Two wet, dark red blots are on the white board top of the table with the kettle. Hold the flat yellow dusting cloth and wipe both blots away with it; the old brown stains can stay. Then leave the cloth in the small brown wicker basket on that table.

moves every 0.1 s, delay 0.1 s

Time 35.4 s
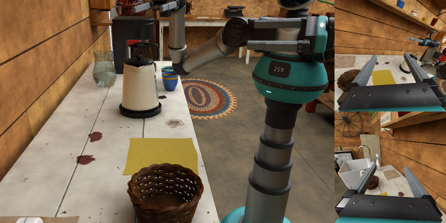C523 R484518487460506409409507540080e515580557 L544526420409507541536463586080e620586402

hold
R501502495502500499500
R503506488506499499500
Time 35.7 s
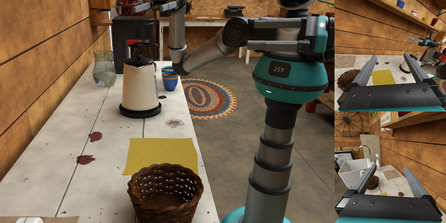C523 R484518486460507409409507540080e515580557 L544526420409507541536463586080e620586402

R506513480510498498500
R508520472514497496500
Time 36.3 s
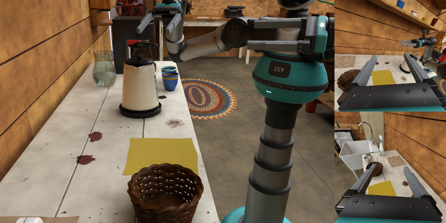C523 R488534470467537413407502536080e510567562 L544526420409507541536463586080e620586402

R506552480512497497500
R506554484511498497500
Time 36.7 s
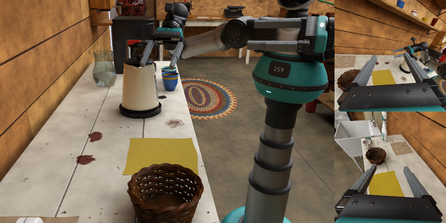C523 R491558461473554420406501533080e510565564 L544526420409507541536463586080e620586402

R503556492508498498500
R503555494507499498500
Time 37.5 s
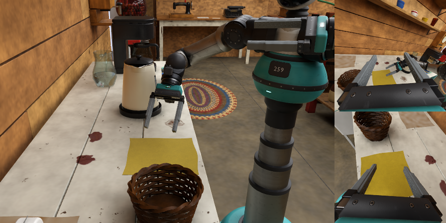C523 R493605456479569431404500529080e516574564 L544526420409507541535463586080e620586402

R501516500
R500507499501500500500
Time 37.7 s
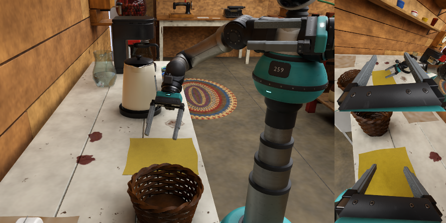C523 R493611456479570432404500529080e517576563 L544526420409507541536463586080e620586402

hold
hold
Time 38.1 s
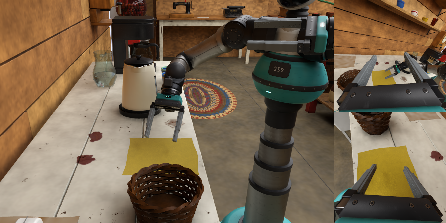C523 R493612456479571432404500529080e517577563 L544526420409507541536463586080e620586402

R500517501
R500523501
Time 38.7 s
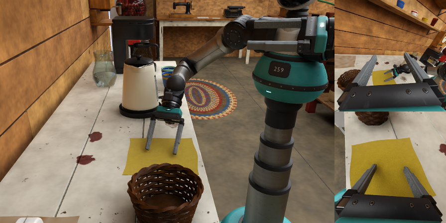C523 R493623456479570432404500529080e522582562 L544526420409507541536463586080e620586402

R500506502
R500506501
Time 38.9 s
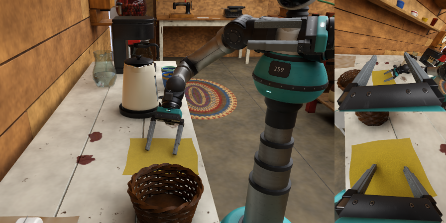C523 R493623456479570431404500529080e522582563 L544526420409507541536463586080e620586402

hold
R500506501502500500490
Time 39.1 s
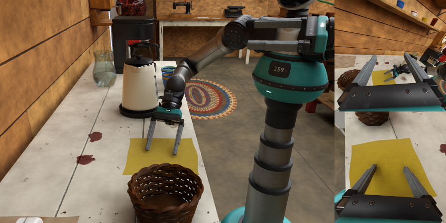C523 R493623456479569431404500529080e522582563 L544526421409507541536463586080e620586402

R500504502502500500490
R500502502502500500490
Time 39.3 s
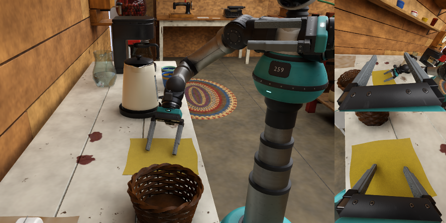C523 R493623456480570431404500529074e522582563 L544526421409507541536463586080e620586402

R500502503502500500490
R500502503501500500490
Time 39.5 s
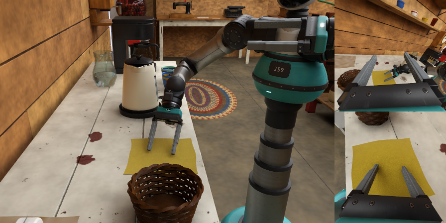C523 R493623456480570432404500529064e522582563 L544526420409507541536463586080e620586402

R500502502501500500490
R500502502501500500490
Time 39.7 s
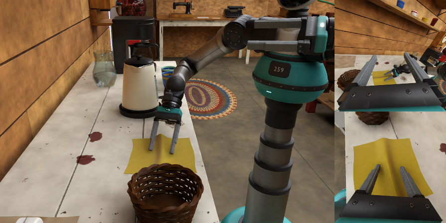C523 R493623456480570432404500529054e522582563 L544526420409507541536463586080e620586402

R500502502501500500490
R500502502501500500490
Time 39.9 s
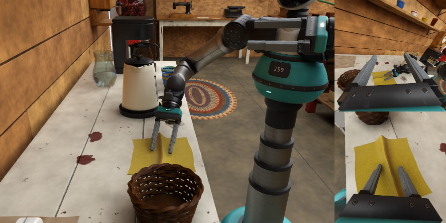C523 R493623457480570432404500529044e522582563 L544526420409507541536463586080e620586402

R500502502501500500490
R500502502501500500490
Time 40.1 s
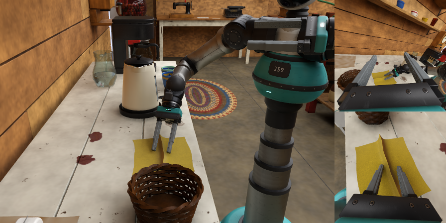C523 R493623457480570432404500529034e522581563 L544526420409507541536463586080e620586402

R501502502501500500492
R501502503501500500490
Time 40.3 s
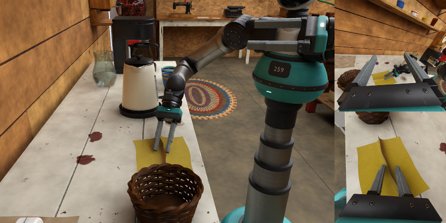C523 R493623457480570432404500529025e522581564 L544526420409507541536463586080e620586402

hold
R500502502500500500491
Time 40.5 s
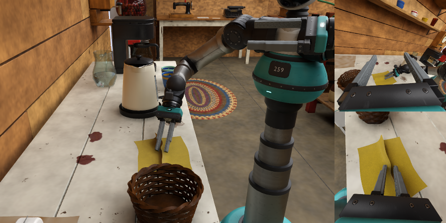C523 R494623458480570432404500529019e522581564 L544526420409507541536463586080e620586402

R500502502
R500502502501500500495
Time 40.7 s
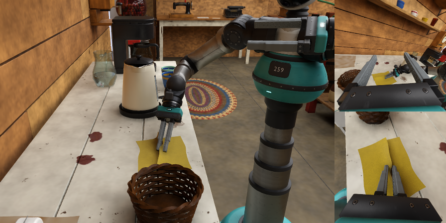C523 R494623458479570431404500529010e523581564 L544526420409507541536463586080e620586402

R500502502501500500495
R500502503
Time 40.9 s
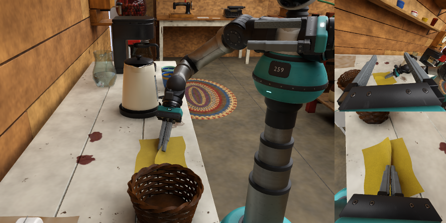C523 R494623458479570432404500529002e523581565 L544526420409507541536463586080e620586402

hold
hold
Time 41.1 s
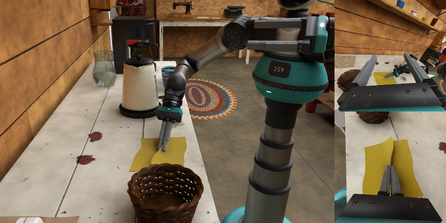C523 R494623458479570432404500529002e523581565 L544526420409507541536463586080e620586402

hold
hold
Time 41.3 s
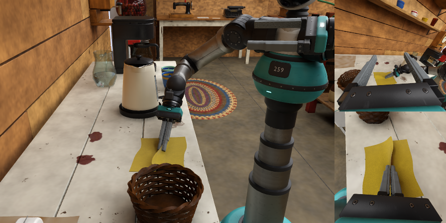C523 R494623458479570432404500529002e523580565 L544526420409507541536463586080e620586402

R491499498500504500500
R480497495499508500500
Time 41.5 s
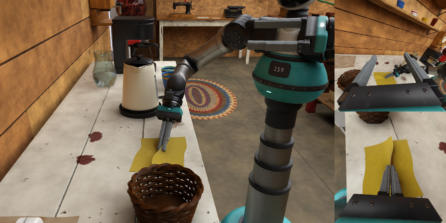C523 R493623458479570432404500529002e523580565 L544526420409507541536463586080e620586402

R468497491497511501500
R459498488496514503500
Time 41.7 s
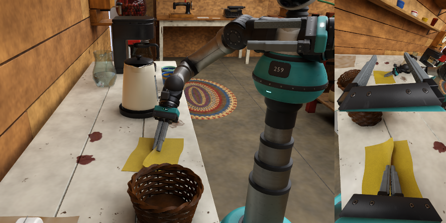C523 R487623457474569432407500536002e523583563 L544526420409507541536463586080e620586402

R455499487496517503500
R453499487496517503500
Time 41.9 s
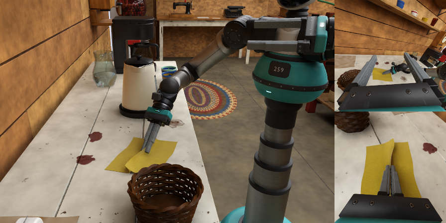C523 R478622454465566434412499547002e523587559 L544526420409507541536463586080e620586402

R452500487496516503500
R453502487496515503500
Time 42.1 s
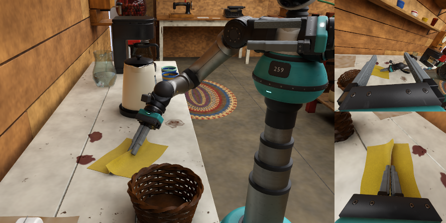C523 R467622451455563437418499558002e523592552 L544526420409507541535463586080e620586402

R455503488497510502500
R457504489
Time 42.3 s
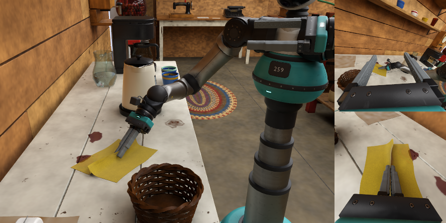C523 R457623448448561440425500566002e523596544 L544526420409507541535463586080e620586402

R458504493500502500500
R462503501501504499500
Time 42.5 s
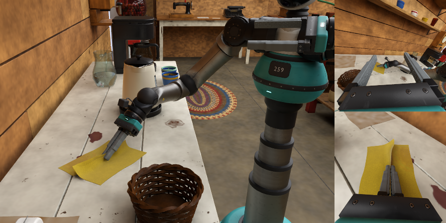C523 R447623446446560440426500567002e519595538 L544526420409507541535463586080e620586402

R475503518501509498500
R488503536502513498500
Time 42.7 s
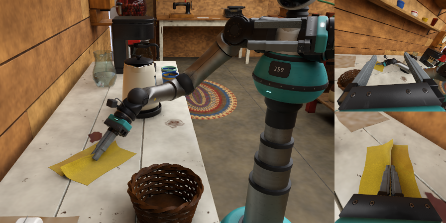C523 R439623447445561443428501570002e515593534 L544526420409507541535463586080e620586402

R496503546503515498500
R499503548502515497500
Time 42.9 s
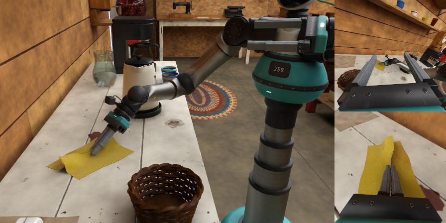C523 R438623456440562450436501577002e516593537 L544526420409507541536463586080e620586402

R500503547502515497500e511499524
R501503548503516497500
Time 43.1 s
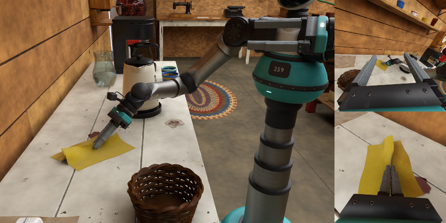C523 R438623466436564457445501583002e519594542 L544526420409507541536463586080e620586402

R501503547503516497500
R500502546503515497500
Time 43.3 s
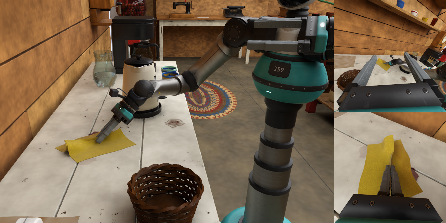C523 R438623476433565465455501589002e521593546 L544526420409507541536463586080e620586402

R493502537502512498500
R486502524502508498500
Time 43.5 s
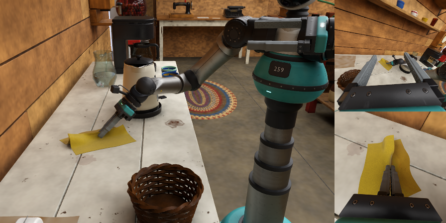C523 R437623485431567473464501593002e524594550 L544526420409507541536463586080e620586402

R485502504
R488502486
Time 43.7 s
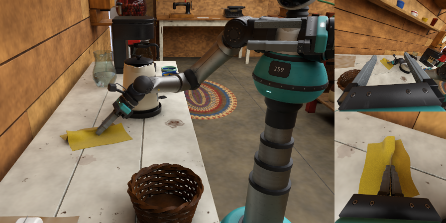C523 R434623488430568477469500595002e523593550 L544526420409507541536463586080e620586402

R494503471500495501500
R499503461499489502500
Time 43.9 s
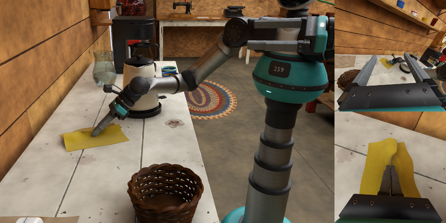C523 R431623484430568477468500595002e521593547 L544526420409507541536463586080e620586402

R502503456498486501500
R503503454498484501500
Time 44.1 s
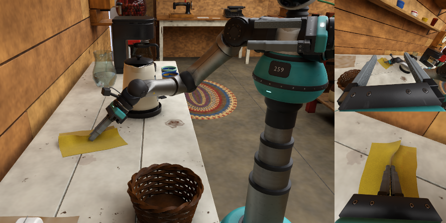C523 R431623475431566470460500591002e519593543 L544526421409507541536463586080e620586402

R504503454498483502500
R504503454498483502500
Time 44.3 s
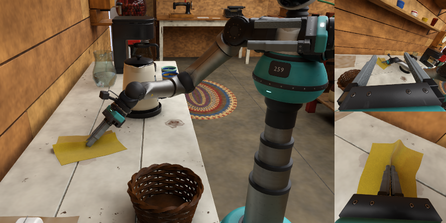C523 R431623465434565461449500586002e517593539 L544526420409507541535463586080e620586402

R504503454498483502500
R504503457498484502500
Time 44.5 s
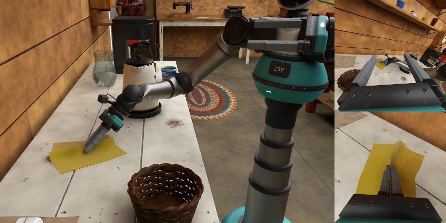C523 R432623455439563452439500579002e514592535 L544526421409507541535463586080e620586402

R504504465499487502500
R504504475499490501500
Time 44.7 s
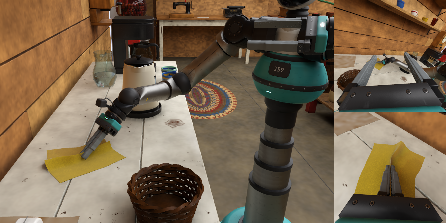C523 R432623446443561445431500572002e512591531 L544526420409507541535463586080e620586402

R503504487
hold
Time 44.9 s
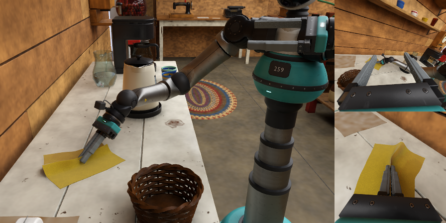C523 R432623442445560441427500568002e511590528 L544526420409507541536463586080e620586402

R502504499
hold
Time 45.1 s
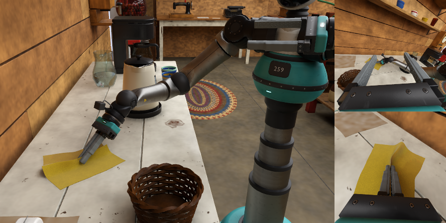C523 R432623442446560441426500568002e510590527 L544526421409507541536463586080e620586402

R502502499
R505496497501498499500
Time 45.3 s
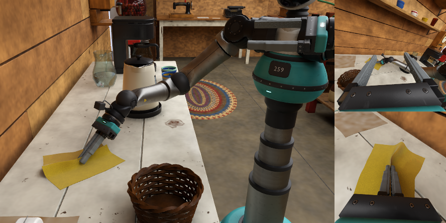C523 R432623441446560441426500568002e510590527 L544526420409507541536463586080e620586402

R508487495
R511473491500498500500
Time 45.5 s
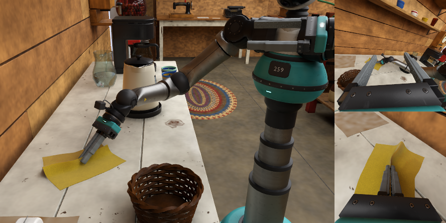C523 R434621441447561441425500567002e510590527 L544526420409507541536463586080e620586402

R515463488500497500500
R517458487501496499500
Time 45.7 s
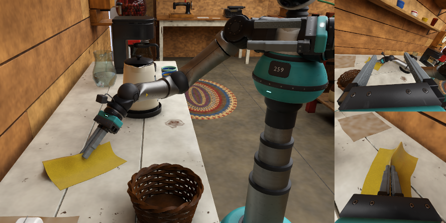C523 R436614438448560440424500565002e509589527 L544526420409507541536463586080e620586402

R518456485501496499500
R519455484501496499500
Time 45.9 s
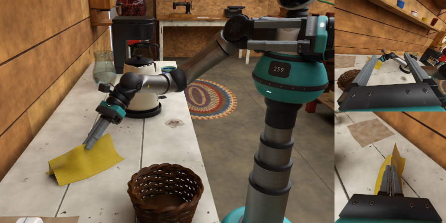C523 R440605435450561439422500563002e508587527 L544526420409507541536463586080e620586402

R521457483501495499500
R524459481501495499500
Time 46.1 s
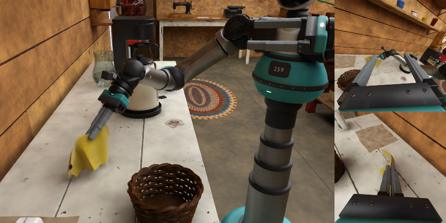C523 R445595432452562438421499561002e505584525 L544526420409507541536463586080e620586402

R527462478501495499500
R530465476502495499500
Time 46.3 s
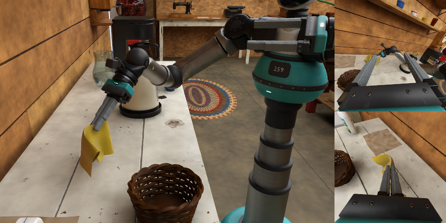C523 R450586428455563437418499558002e503581521 L544526421409507541536463586080e620586402

R532470475502495498500
R534474473501495499500
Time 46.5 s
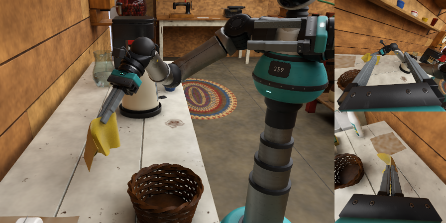C523 R457579422458564436416499555002e501578516 L544526420409507541536463586080e620586402

R537478471501495499500
R539484470501495499500
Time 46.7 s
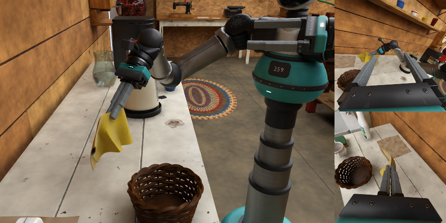C523 R465573416461565435414499551002e500576509 L544526420409507541536463586080e620586402

R540488469501495499500e507495467
R540493469501495499500e510497467
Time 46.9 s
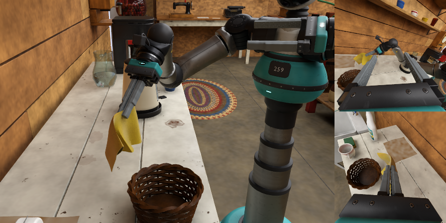C523 R474570409464566434412500548002e501574503 L544526420409507541536463586080e620586402

R540496469501495499500e512497469
R538499470501495499500
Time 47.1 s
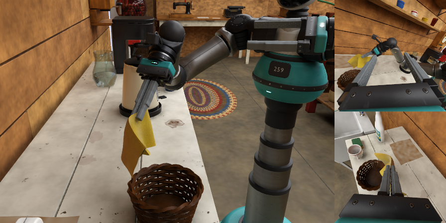C523 R482569402467567434411500545002e503574495 L544526420409507541536463586080e620586402

R534500473501496499500
R526500480501497499500e505493484
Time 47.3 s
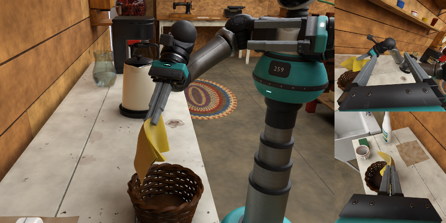C523 R490569396469568433409500542002e506573489 L544526420409507541535463586080e620586402

R517499487500498500500e499490492
R508499494
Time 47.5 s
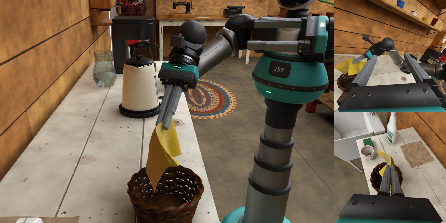C523 R496569392471568433408500540002e507571484 L544526420409507541536463586080e620586402

hold
hold
